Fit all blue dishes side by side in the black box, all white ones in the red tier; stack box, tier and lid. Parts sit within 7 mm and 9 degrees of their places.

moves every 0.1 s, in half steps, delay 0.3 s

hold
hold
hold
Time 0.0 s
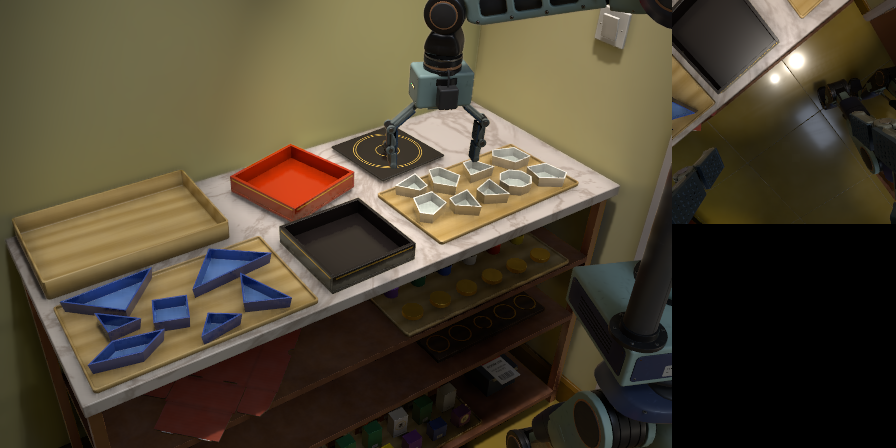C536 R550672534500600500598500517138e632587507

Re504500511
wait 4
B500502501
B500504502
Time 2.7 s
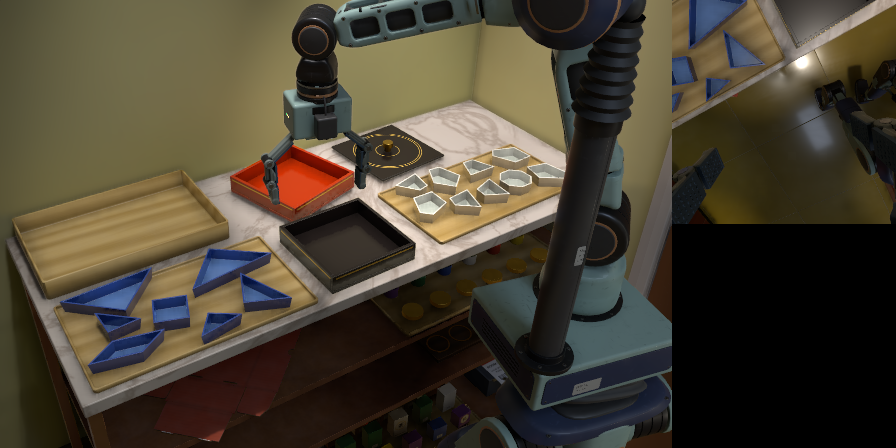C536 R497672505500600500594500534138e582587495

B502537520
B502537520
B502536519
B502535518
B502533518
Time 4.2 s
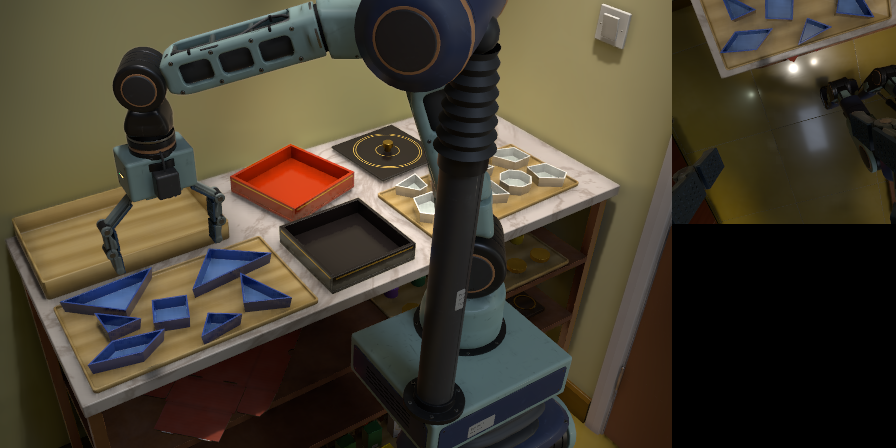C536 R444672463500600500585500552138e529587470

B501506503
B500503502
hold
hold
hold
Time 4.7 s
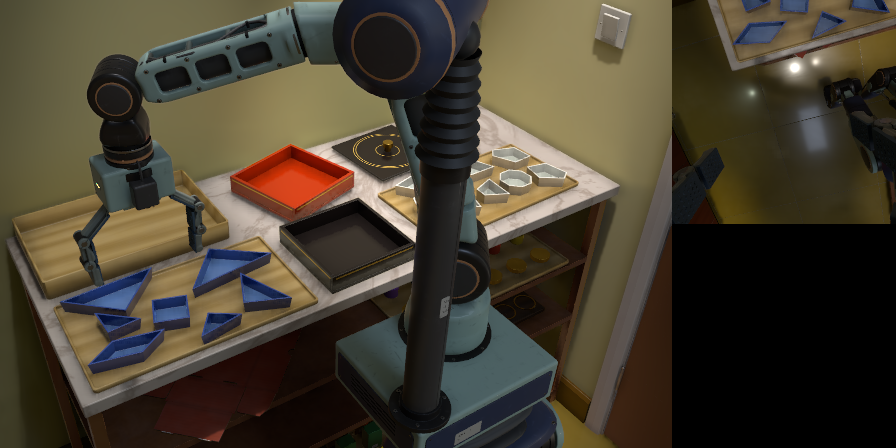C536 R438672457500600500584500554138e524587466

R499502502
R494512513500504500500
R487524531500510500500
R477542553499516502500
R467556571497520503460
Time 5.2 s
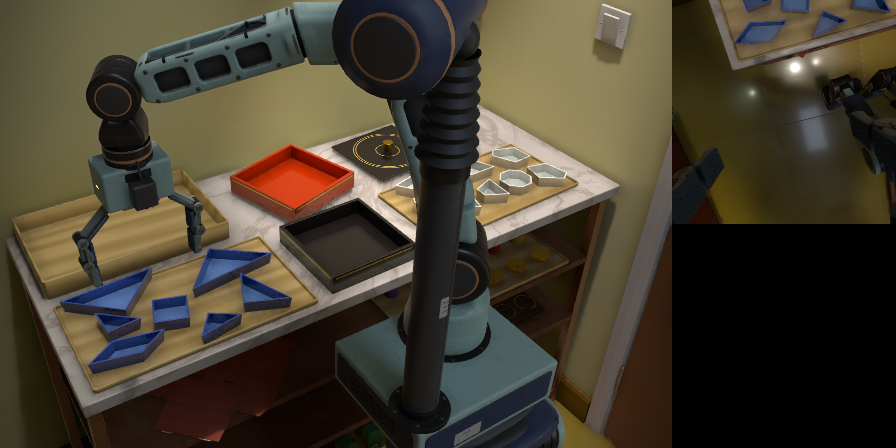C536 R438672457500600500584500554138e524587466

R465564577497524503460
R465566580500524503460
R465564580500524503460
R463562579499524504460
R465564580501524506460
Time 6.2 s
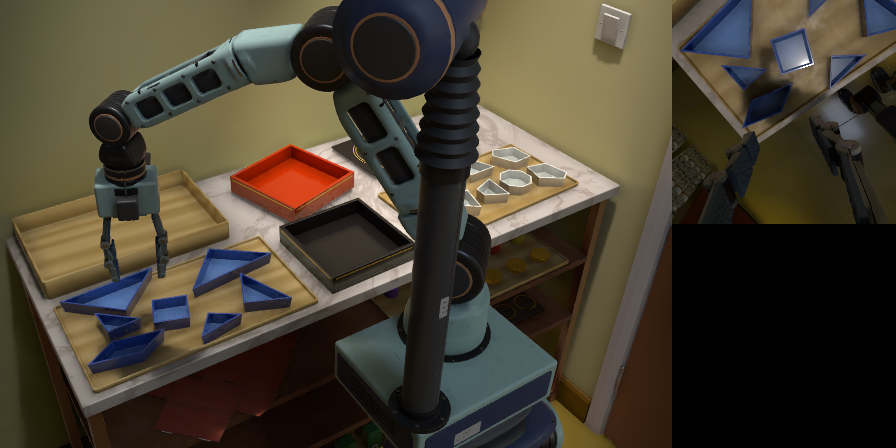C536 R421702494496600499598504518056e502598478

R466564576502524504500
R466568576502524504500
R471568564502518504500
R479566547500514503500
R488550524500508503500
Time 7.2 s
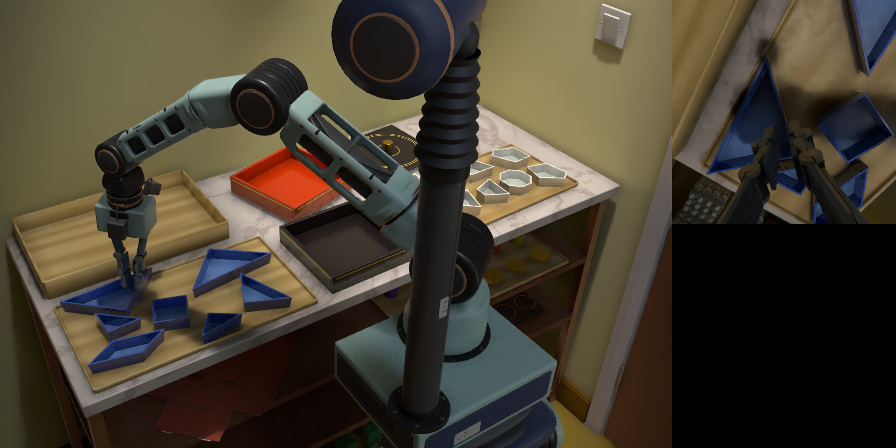C536 R407735527492600500598508484013e481623494

hold
R498510499
R497522497
R497530497
R498532499
R500530500
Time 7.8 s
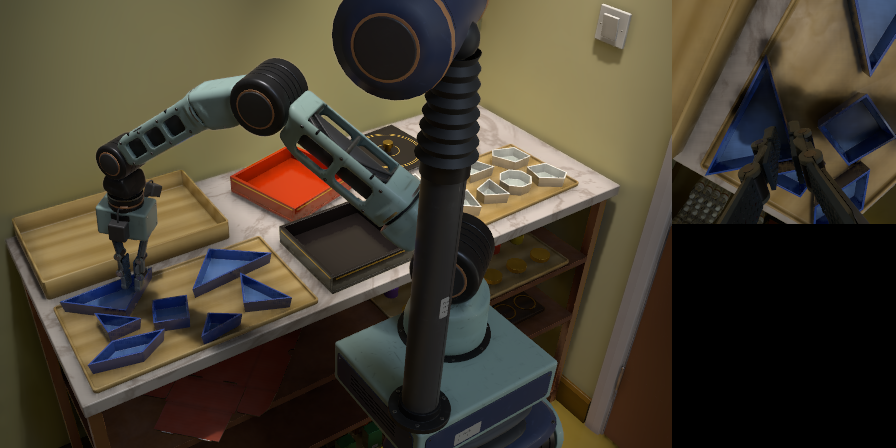C536 R407736527492600501598508484013e481623494

R500524500
R502518501
R502512501
hold
hold
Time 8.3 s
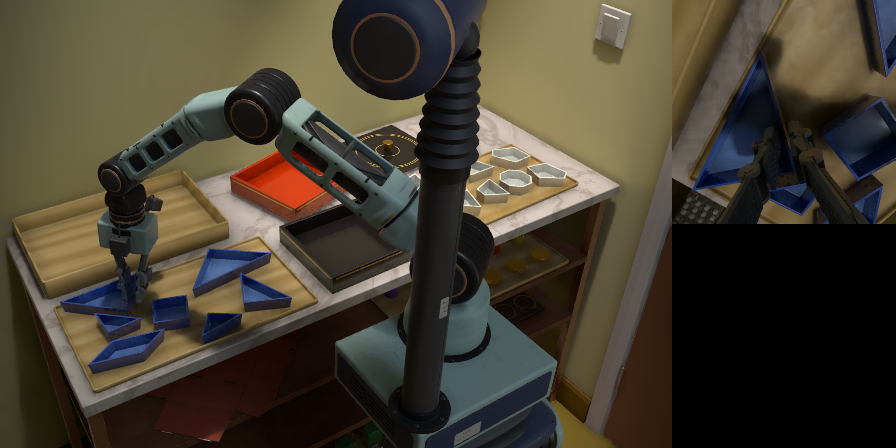C536 R406744527492600501598508484013e479627495

R500498500500500500487
hold
R500500500
hold
hold
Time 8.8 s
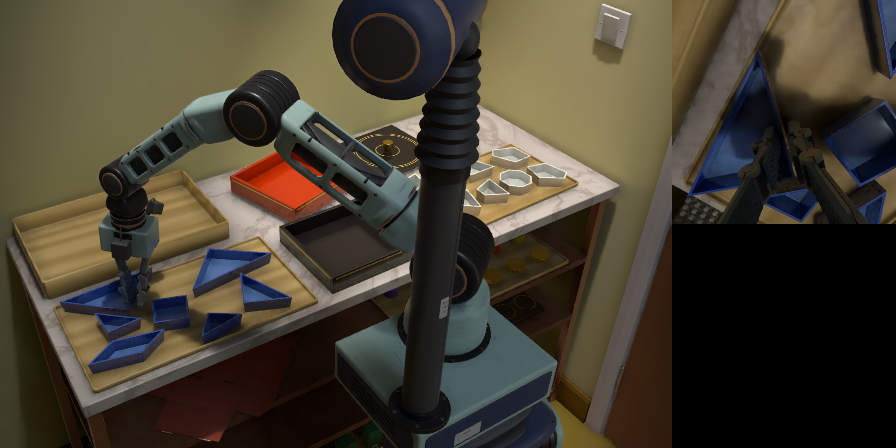C536 R406746527492600501598508484012e478628495

hold
hold
hold
R500482500
R500462500
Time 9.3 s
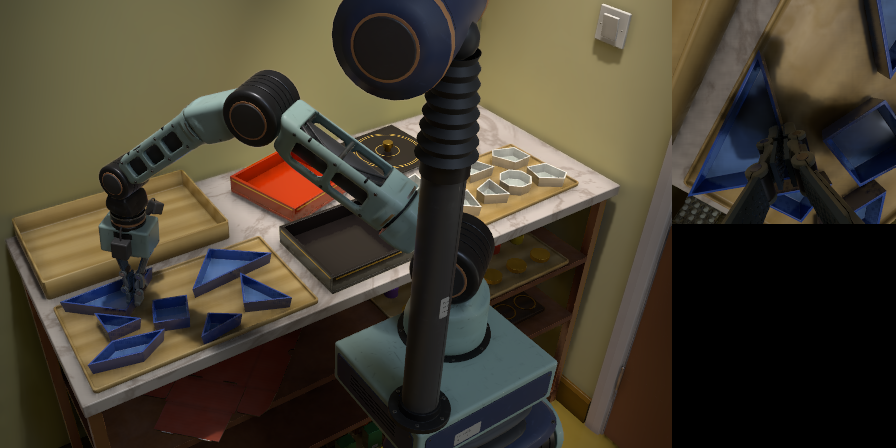C536 R406746527492600501598508484002e478628495

R507438504
R521426512
R545442527
R569468542
R587490549
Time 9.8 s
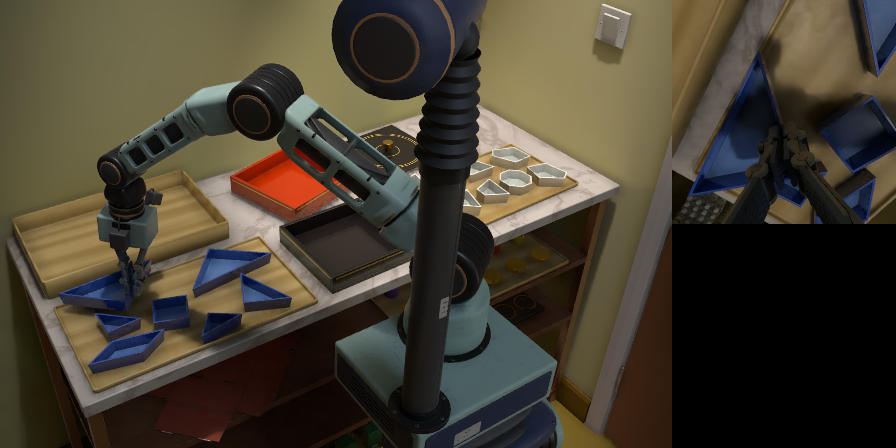C536 R407738527492600501598508484002e481624494

R593496551500502500500
R593498554
R593500554
R598500555
R596498553
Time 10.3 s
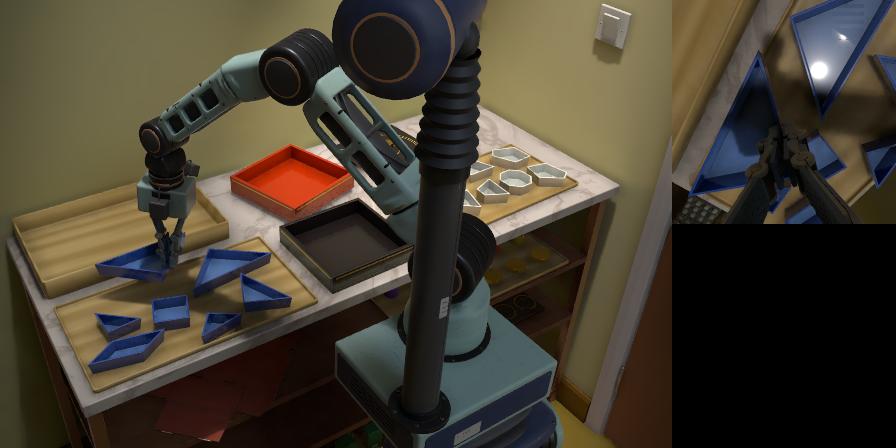C536 R426730538491600501598509483002e494611498

R595498555
R595500555
R593500554500502500500
R596500553
R594500552
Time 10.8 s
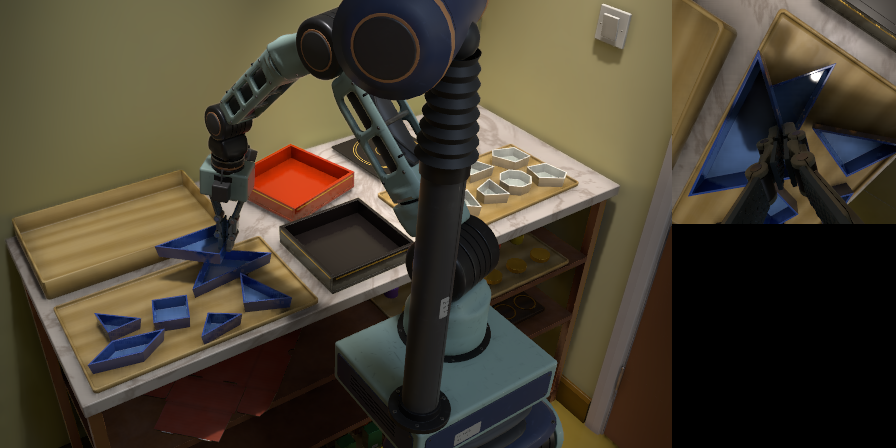C536 R453730553491600501598509483002e507605505

R596500553
R593500554500502497500
R596500556
R593502554
R596506553
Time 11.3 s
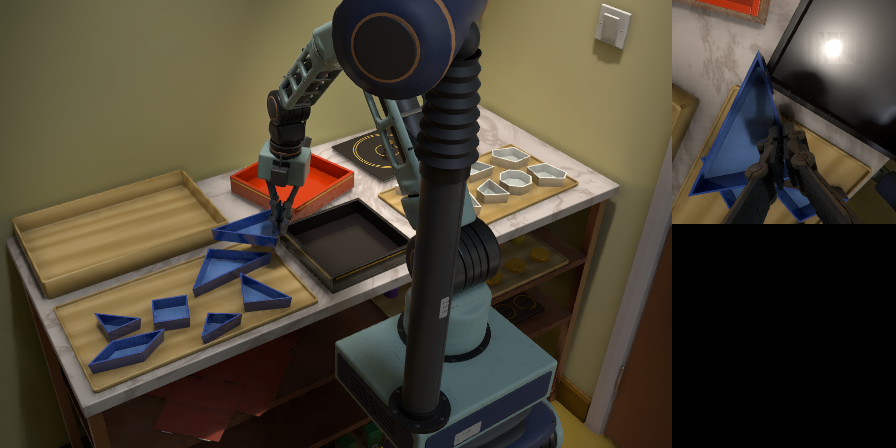C536 R479730568491600500598509482002e519602511

R590510551
R583514548
R559510533
R534506518503502500500
R512502507
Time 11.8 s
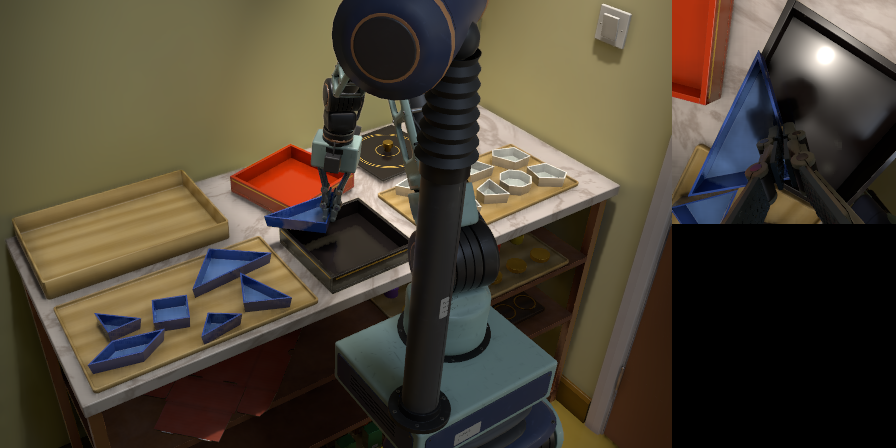C536 R505732583492600500598508482002e530604519

hold
R500498500
hold
hold
hold
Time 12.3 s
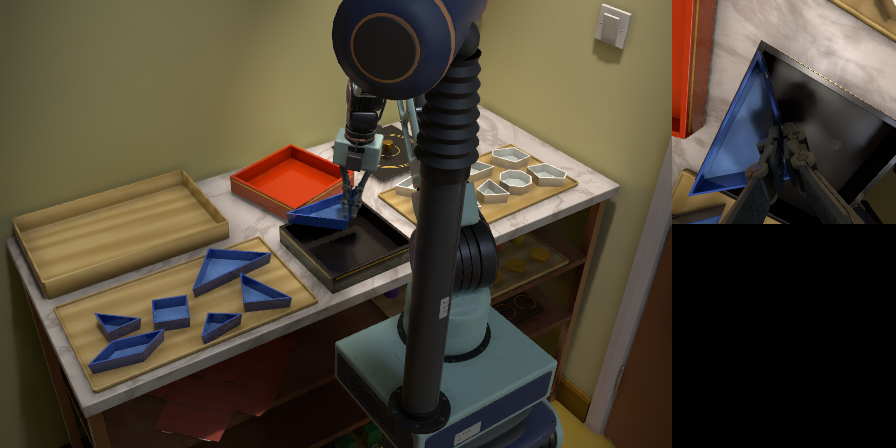C536 R514733588492600501598508481002e534606523

R497504500499500502500
R496510499
R498516499
R500518497
R500522500
R500524500
R499524502
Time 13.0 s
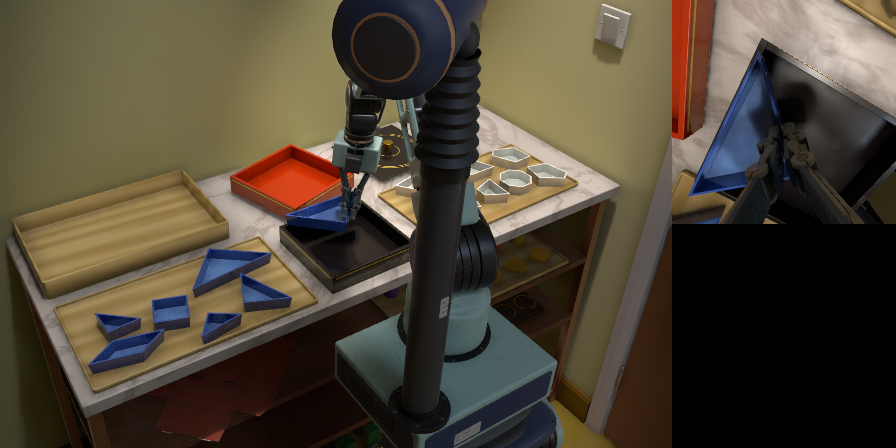C536 R513735587491600501598509481002e533607524

R496524502
R496522502
R497516500
R498510499
R498510499500500500510
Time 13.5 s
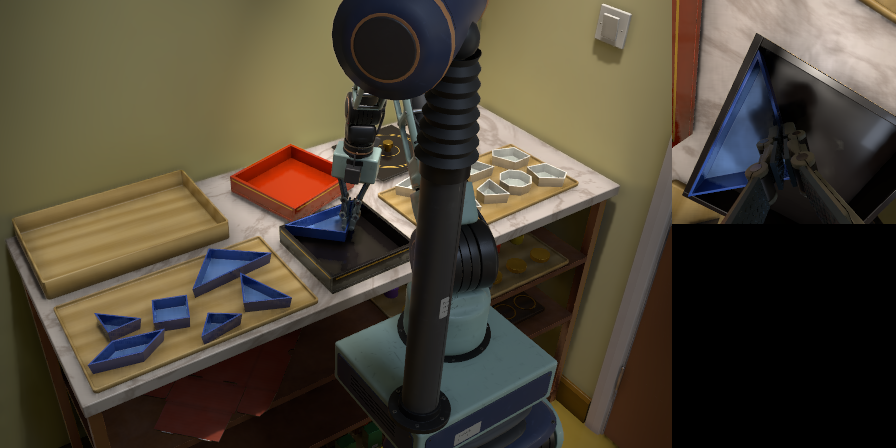C536 R513742588491600501598509481002e533610527

R500506500498500499507
hold
R500500500
hold
hold
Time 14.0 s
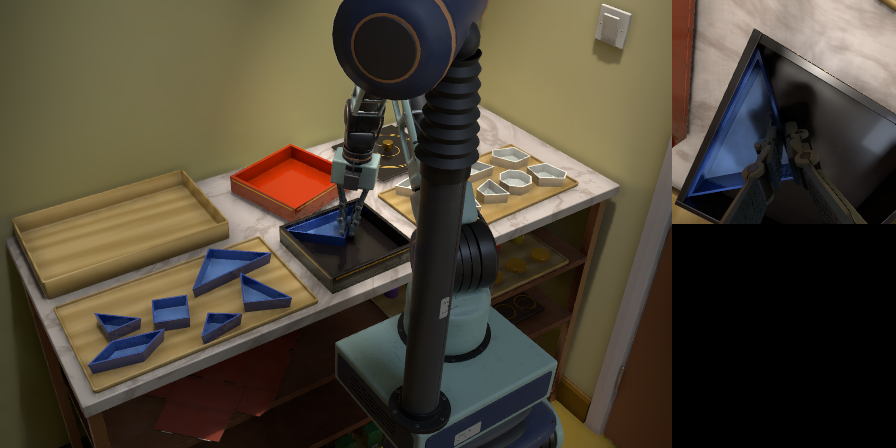C536 R513745588491600500598509481013e532612529

R500482500
R500462500
R497444497502498501500
R494438492500494500500
R482454478500486500500
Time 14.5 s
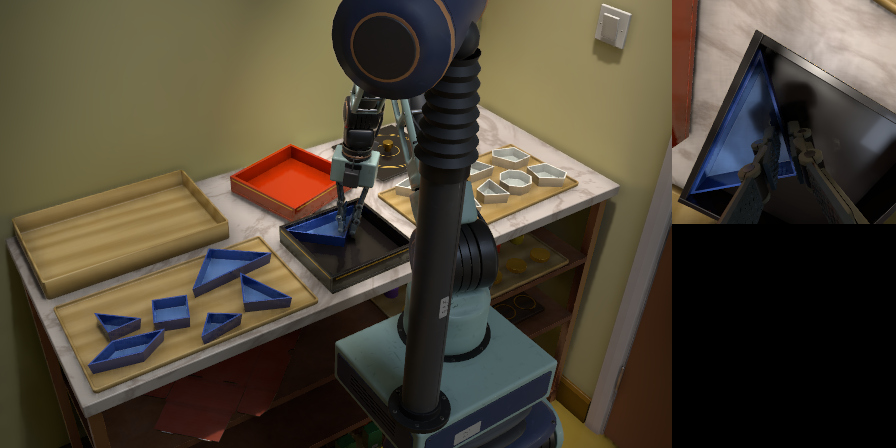C536 R513743588492600500598508481013e532611528

R470480465500478500500
R461496453500470500500
R455498445500464500500
R452500442500462500500
R450500441500462500500
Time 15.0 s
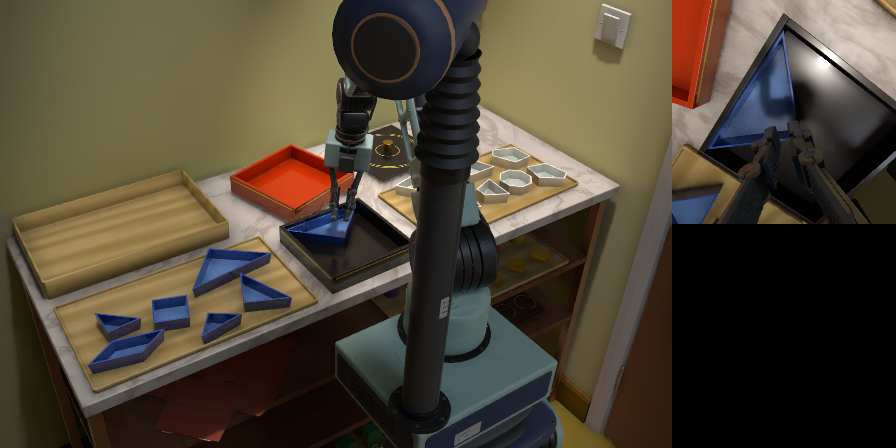C536 R508732582491600500599509494013e533604520

R453500443498462499500
R452498442499462502500
R452500442499462502500
R453500441500462500500
R453500443500464500500
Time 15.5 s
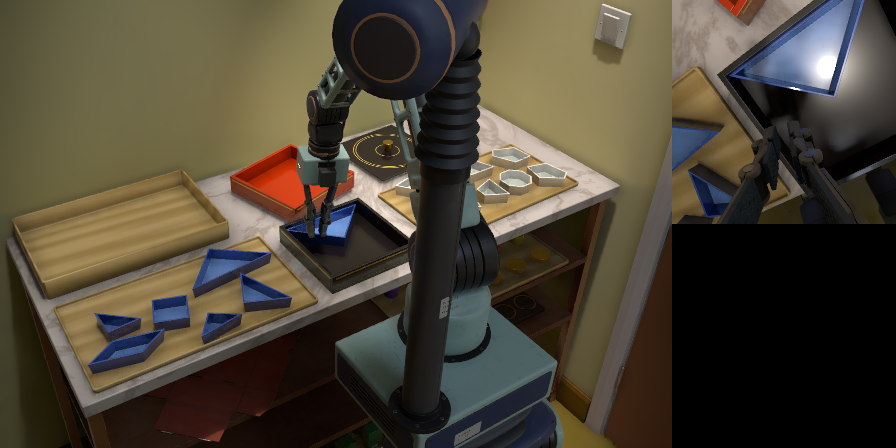C536 R495732566492600497595508530013e530600514

R453500443500464500500
R453504443500464500500
R453508441499464502500
R455514442497464500500
R458516450500468500500
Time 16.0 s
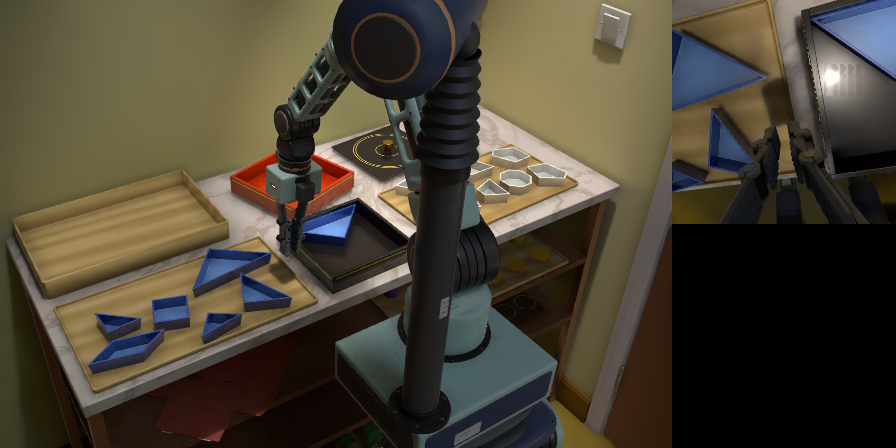C536 R482732550494600495578508562013e526598509

R470512465500476500500
R482506478500486500500
R492504491499494502500
hold
hold
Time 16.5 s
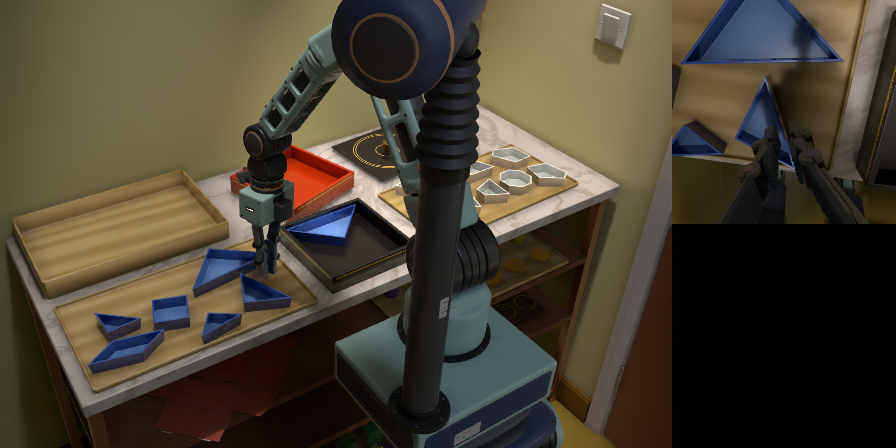C536 R471735537496600493558508581013e521599507

R500500500500500500500
hold
R500512497
R500524497
R498532499
R500532500
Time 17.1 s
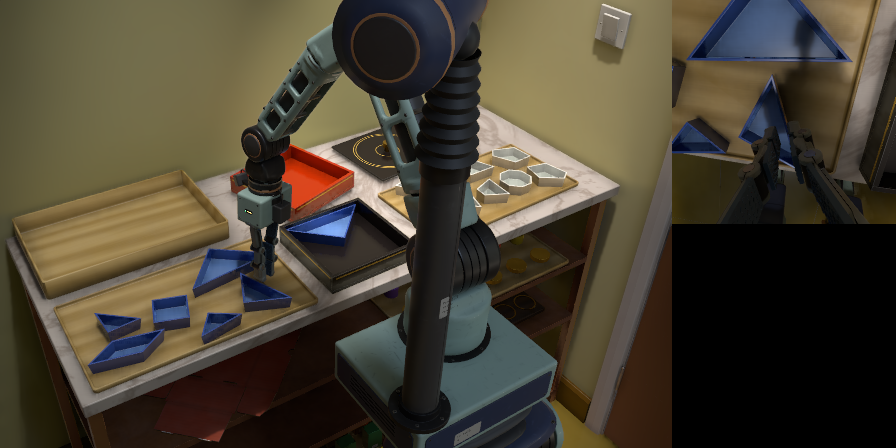C536 R471735536495600493556509582013e520600507

R501530498
R501524498
R500516500
R500510500
hold
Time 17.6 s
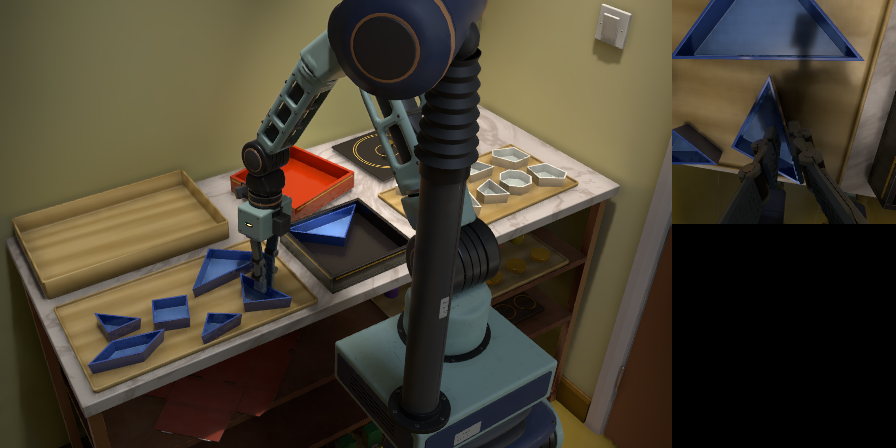C536 R470743536495600493556509582013e517603511

R500502500
R500500500500500500487
hold
hold
hold
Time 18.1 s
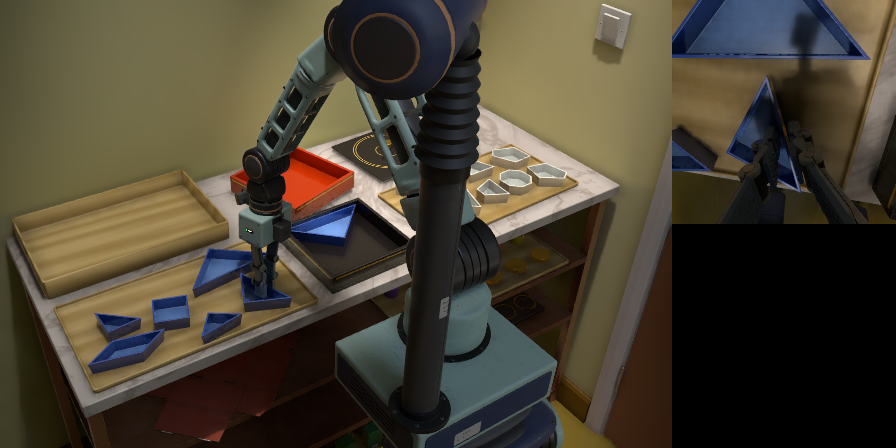C536 R471746535495600493556509582013e516605512

hold
hold
hold
hold
R511478509500490500500
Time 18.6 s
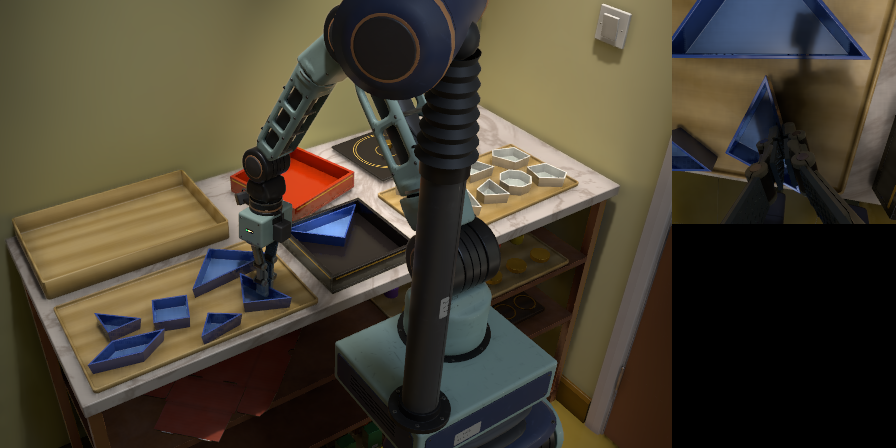C536 R471746535495600493556509582002e516605512

R524456518500476500500
R544436529500458500500
R556430536500446500500
R564446542498438499500
R570472545498432499500
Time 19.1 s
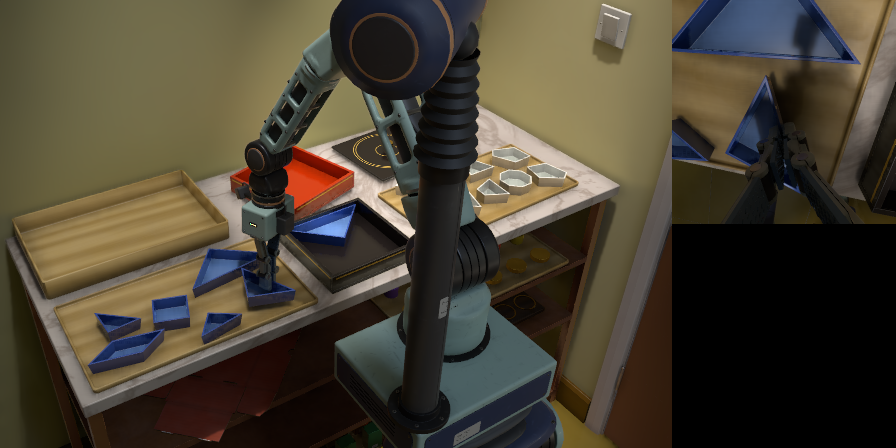C536 R473741537496600493549508587002e519602511

R570492545500432500500
R567498545500432500500
R568500543500432500500
R570500545500432500500
R570500545502430501500
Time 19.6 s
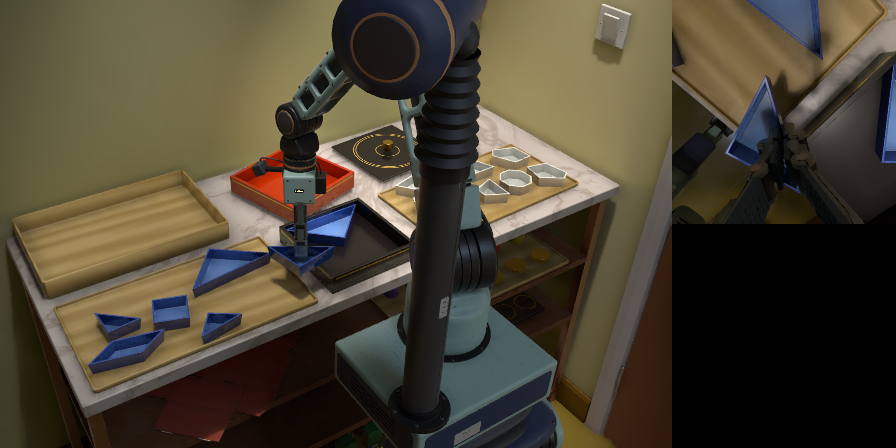C536 R491730548501600491493509599002e535598512

R570500545503430500500
R566502542503434500500
R568504543500432500500
R566510542500434500500
R561512540503438500500
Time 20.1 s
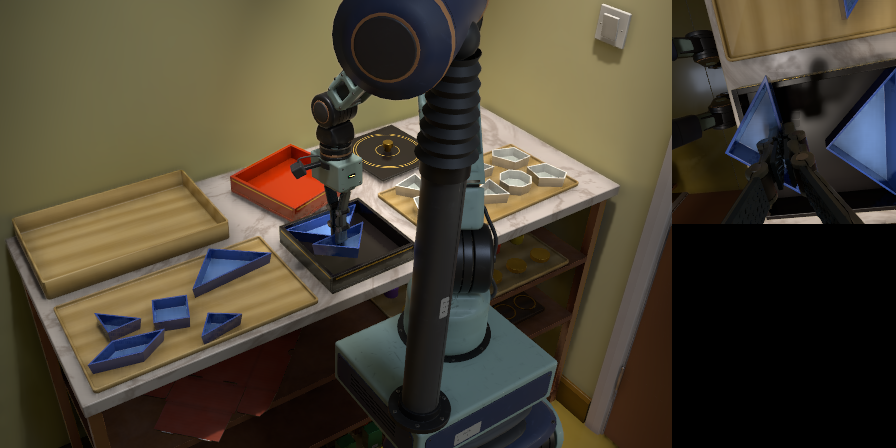C536 R510730561505600494433508574002e546600517

R548510530503452500500
R532506518501468498500
R514504509
R503502503500496500500
hold
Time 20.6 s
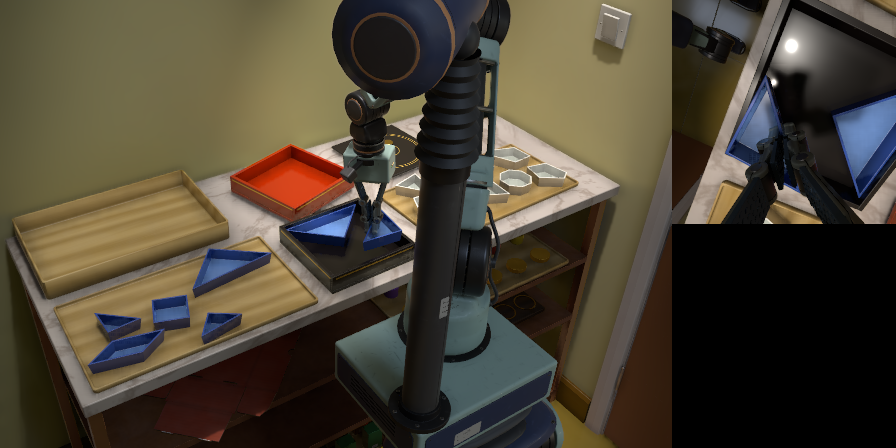C536 R527732571508600498404508526002e557602520

hold
R506506499
R510512500500502497500
R508518499
R500518500
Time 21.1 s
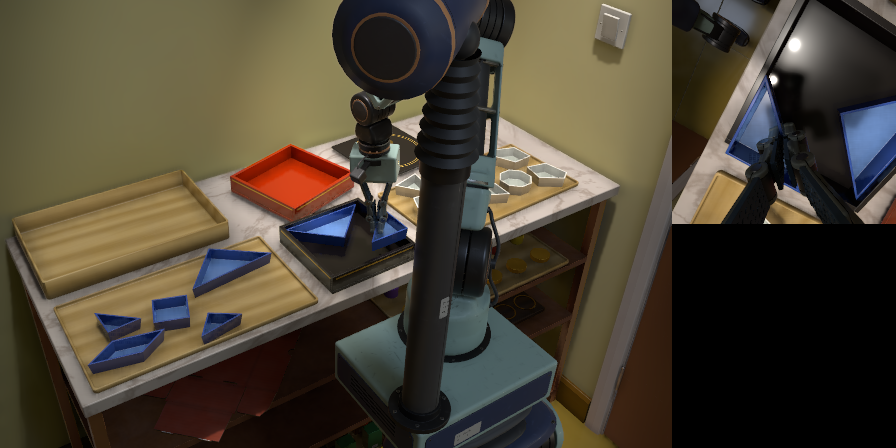C536 R529733572508600499402508519002e559603521

R498522499
R501524498
R504524498
R504524498
R504522498
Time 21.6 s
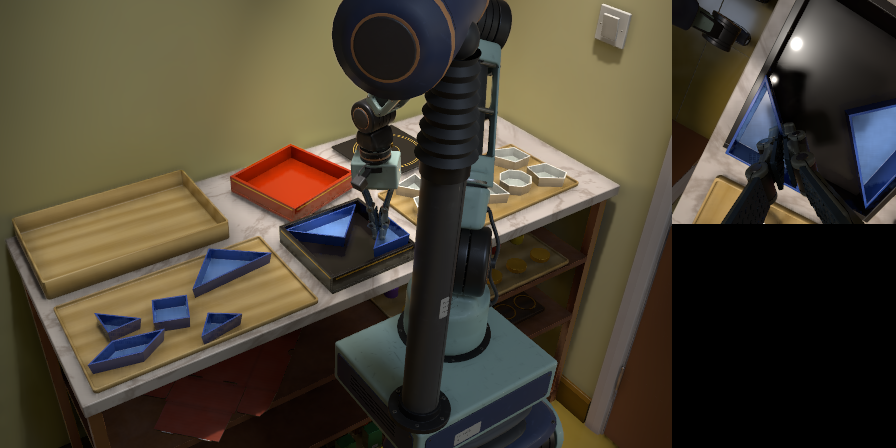C536 R530738572509600498402509520002e558605524

R504518498
R504512498
R503508497500500500510e508508506
R503506497500500500507e509506505
Re504502501
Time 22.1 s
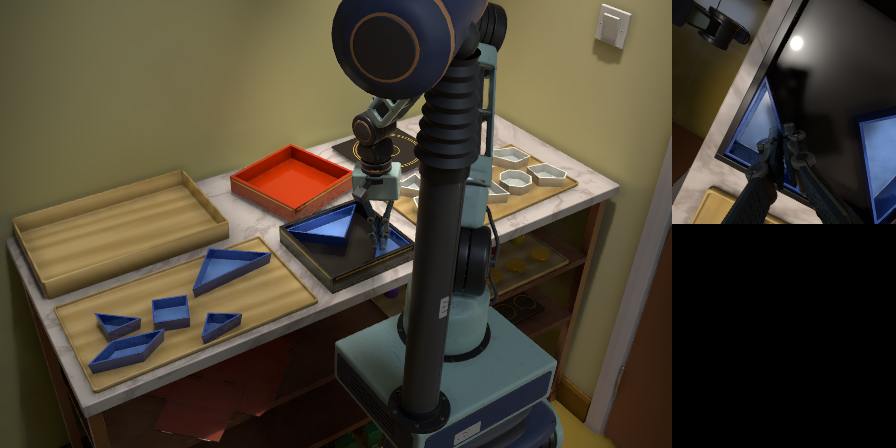C536 R531744573509600499402509519002e557608527

hold
hold
hold
R500482500
R500462500
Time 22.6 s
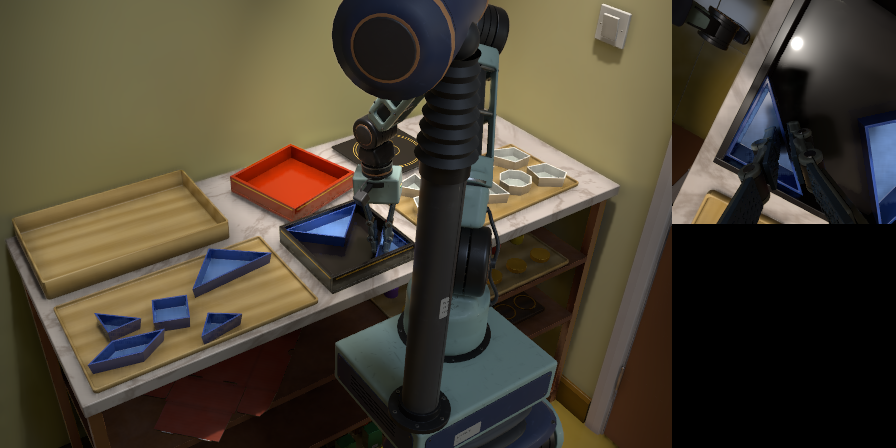C536 R531746572509600499402509519013e559609528

R497444497
R491438495500502500500
R470454483499508502500
R447478467497514500500
R426494454498518499500
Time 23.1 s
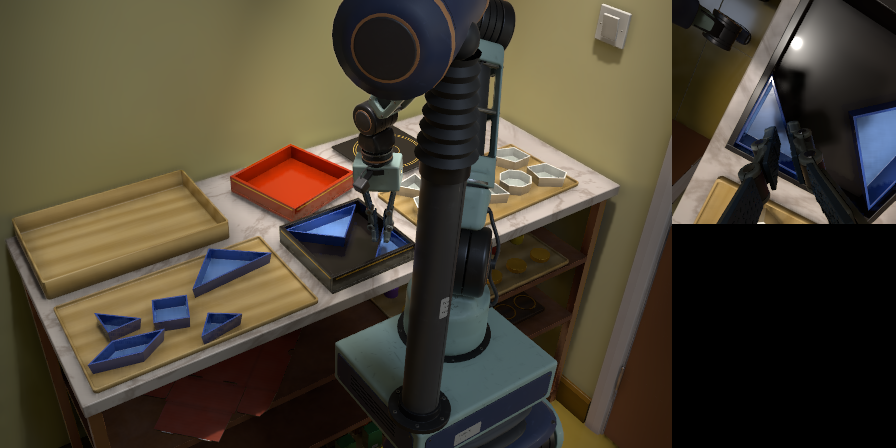C536 R531736572509600499402509519013e559605523

R415500446500520500500
R409500440500522500500
R406500441498522499500
R408500442499522502500
R411500442499522502500
